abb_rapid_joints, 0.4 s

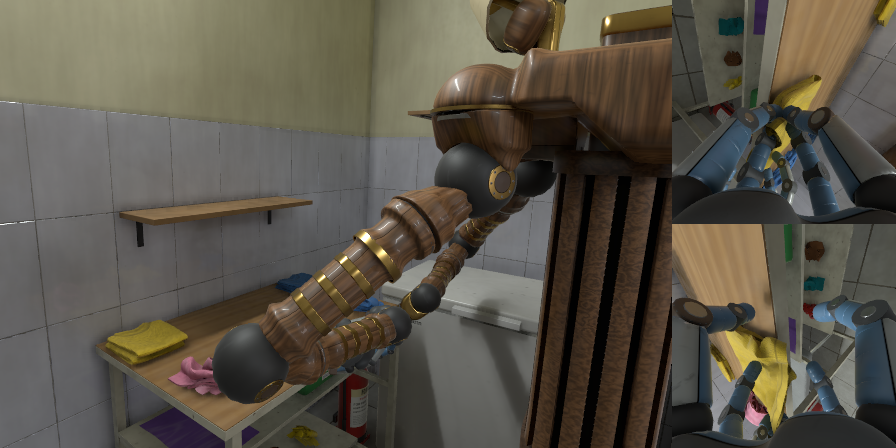R joints 53 57 -139 131 -12 -86 -31, 488 -78 7, 71 9 -70, -51 75 -42, 102, tips 0 -61 179, 61 0 179, 0 61 179, -60 0 179. L joints 59 58 -144 136 -24 -83 -23, 489 95 47, 79 -14 -60, 41 84 35, 7, tips 0 11 181, 14 -2 182, 1 -15 182, -12 1 181. Torso joints 381. Base. Camera -109 901 592, 57 -80 -17, -81 -58 3
T_ROB_R: MoveAbsJ [52.9,56.5,-139.2,131.4,-12.4,-86.0,-31.2], vmax, fine, tool0;
T_ROB_R: g_MoveTo 101.8;
T_ROB_R: Set_thumb [0.0,-60.6,178.9];
T_ROB_R: Set_index [60.8,0.0,179.1];
T_ROB_R: Set_middle [0.1,60.8,179.2];
T_ROB_R: Set_ring [-60.2,-0.3,179.3];
T_ROB_L: MoveAbsJ [59.4,58.4,-143.8,135.7,-23.6,-83.2,-23.3], vmax, fine, tool0;
T_ROB_L: g_MoveTo 6.5;
T_ROB_L: Set_thumb [0.0,10.9,180.7];
T_ROB_L: Set_index [13.9,-1.8,182.0];
T_ROB_L: Set_middle [1.1,-15.2,181.5];
T_ROB_L: Set_ring [-12.0,1.4,180.9];
Set_torso [380.8];
Set_base [0.0,0.0,0.0];

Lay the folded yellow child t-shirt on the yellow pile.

T_ROB_R: MoveAbsJ [51.6,56.6,-136.0,129.0,-10.1,-84.1,-32.1], vmax, fine, tool0;
T_ROB_R: g_MoveTo 102.0;
T_ROB_R: Set_thumb [0.0,-61.2,178.8];
T_ROB_R: Set_index [60.9,0.0,179.0];
T_ROB_R: Set_middle [0.1,60.9,179.1];
T_ROB_R: Set_ring [-60.3,-0.3,179.3];
T_ROB_L: g_MoveTo 0.0;
T_ROB_L: Set_thumb [0.0,-0.7,174.5];
T_ROB_L: Set_index [-4.4,-0.2,172.5];
T_ROB_L: Set_middle [0.3,2.1,172.4];
T_ROB_L: Set_ring [2.9,0.1,172.3];
Set_base [-0.1,0.0,0.0];
